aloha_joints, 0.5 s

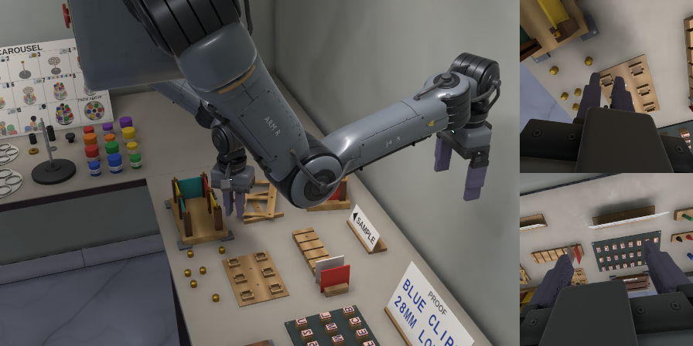R joints 24 -8 -10 79 -14 -105 27, 546 -97 368, 0 0 -100, 0 -100 0, 94. L joints -21 36 -26 96 -34 -54 124, 201 274 120, 0 1 -100, 82 -57 0, 18. Torso joints 752. Base. Camera -82 -958 1035, 23 81 -54, 96 -29 -3
[-0.362, 0.626, -0.462, 1.671, -0.596, -0.948, 2.163, 0.19, 0.415, -0.148, -0.177, 1.385, -0.248, -1.827, 0.463, 1.00, 0.752, 0.000, 0.000, 0.000]

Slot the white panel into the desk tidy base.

[-0.076, 0.502, -0.647, 1.512, -0.695, -1.016, 1.933, 0.19, 0.416, -0.149, -0.176, 1.384, -0.248, -1.828, 0.462, 1.00, 0.752, 0.000, 0.000, 0.000]
